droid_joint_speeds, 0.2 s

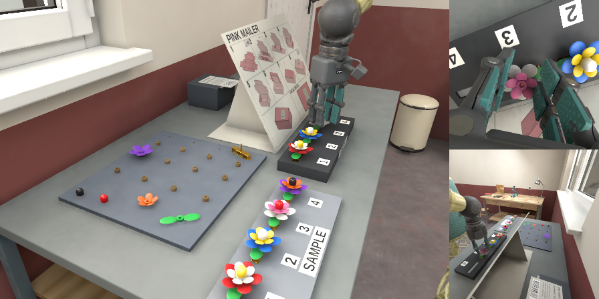R joints 158 54 17 140 -73 -60 -67, 472 -299 69, 0 0 -100, 82 57 0, 34. Torso joints 525. Base. Camera 594 529 404, 13 -87 -48, -99 -16 1

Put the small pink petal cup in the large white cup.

[-0.02, -0.01, 0.00, 0.00, -0.01, 0.01, 0.01, 0.71, 0.000, 0.000, 0.000, 0.00]
